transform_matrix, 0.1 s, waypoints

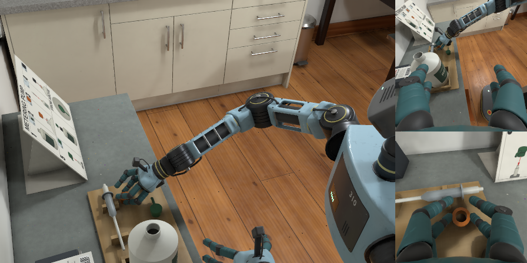R 678 -249 46, 80 14 -58, 17 -99 0, 26, tips 19 -21 130, 19 22 130, -19 23 131, -19 -23 131. L 384 102 272, 22 -81 -54, -98 -18 -12, 112, tips 19 66 131, 19 -66 131, -19 -66 131, -19 66 131. Base. Camera 535 653 1092, -6 -75 -66, -100 3 6
right matrix: 0.573 0.169 0.802 0.678 0.099 -0.986 0.137 -0.249 0.813 0.001 -0.582 0.046; gripper: 0.026; thumb: 0.019 -0.021 0.130; index: 0.019 0.022 0.130; middle: -0.019 0.023 0.131; ring: -0.019 -0.023 0.131
left matrix: 0.004 -0.976 0.217 0.384 -0.552 -0.183 -0.813 0.102 0.834 -0.116 -0.540 0.272; gripper: 0.112; thumb: 0.019 0.066 0.131; index: 0.019 -0.066 0.131; middle: -0.019 -0.066 0.131; ring: -0.019 0.066 0.131
base: 0.000 0.000 0.000

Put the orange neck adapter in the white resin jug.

right matrix: 0.573 0.169 0.802 0.679 0.099 -0.986 0.137 -0.249 0.813 0.001 -0.582 0.047; gripper: 0.018; thumb: 0.019 -0.020 0.130; index: 0.019 0.019 0.130; middle: -0.019 0.019 0.130; ring: -0.019 -0.019 0.130
left matrix: 0.004 -0.976 0.218 0.384 -0.552 -0.183 -0.813 0.102 0.834 -0.117 -0.539 0.272
base: 0.000 0.001 0.000
